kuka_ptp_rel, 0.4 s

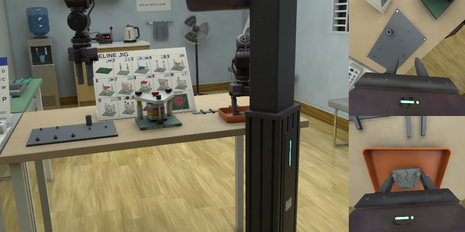R joints 40 64 -124 119 -13 -48 -28, 116 -235 20, 0 0 -100, -61 -79 0, 71. L joints 99 42 -125 95 -60 4 -130, 487 235 196, 0 0 -100, -100 4 0, 44. Torso joints 896. Base. Camera -602 1089 413, 61 -75 -26, -78 -62 -5

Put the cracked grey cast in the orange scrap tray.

R: GRIP(86.1)
